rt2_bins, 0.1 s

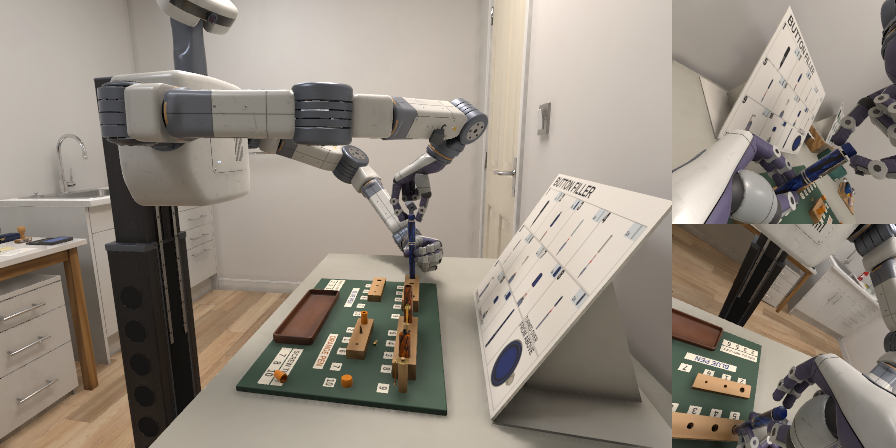R 540 31 978, 0 2 -100, -93 36 0, 20, tips 15 29 125, 24 65 126, 7 64 125, -10 40 66, -21 39 59. L 546 37 887, -39 -92 0, -92 39 0, 9, tips 15 -35 125, 23 -59 125, 7 -59 125, -10 -43 56, -22 -41 51. Base. Camera 570 -825 1121, -22 96 -18, 97 22 -3

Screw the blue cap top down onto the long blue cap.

0 128 128 128 128 128 128 200 128 128 128 128 128 128 128 128 128 128 128 128 128 128 128 128 128 128 128 128 128 255 128 128 128 128 128 128 128 128 128 128 128 128 128 128 128 128 128 128
